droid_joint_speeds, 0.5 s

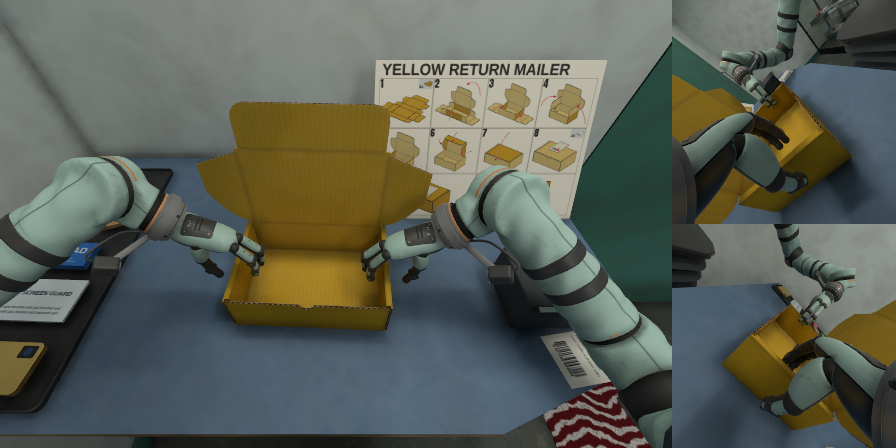R joints 46 37 -20 109 112 -100 -4, 468 -84 861, 1 16 -99, 4 99 16, 45, tips 12 11 104, 17 68 106, 4 68 105. L joints 49 59 -27 110 125 -84 -18, 468 156 877, 1 -15 -99, -3 99 -15, 45, tips 13 -10 104, 18 -68 105, 4 -68 105. Torso joints 172. Base. Head 0 35. Camera 196 1 1285, 67 0 -74, 0 -100 0

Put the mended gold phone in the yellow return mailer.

[-0.03, 0.34, 0.18, 0.50, -0.01, 0.06, 0.68, 0.45, 0.000, 0.000, 0.000, 0.000, 0.000, 0.000, 0.000, 0.000, 0.000, -0.39, 0.55, 0.42, 0.42, -0.01, 0.32, 0.33, 0.44, 0.000, 0.000, 0.000, 0.000, 0.000, 0.000, 0.000, 0.000, 0.000, 0.000, 0.000, 0.000, 0.000, 0.00, 0.00]
